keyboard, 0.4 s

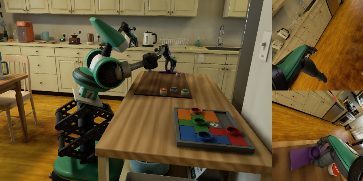R 294 388 1742, 0 100 -1, 75 0 66, 49, tips 15 13 125, 24 78 125, 6 77 125, -10 40 66, -22 39 59. L -23 227 2046, 0 100 0, -66 0 -75, 96, tips 15 12 123, 21 -106 124, 4 -106 125, -12 -107 122, -28 -104 102. Base. Camera 1284, 1 32 95, 100 -2 0

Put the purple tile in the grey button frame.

R> r20 s1 x17 thumb 1 10 -3 index 0 -8 -1 middle 0 -7 -2 ring 0 0 -4 little 1 1 -3
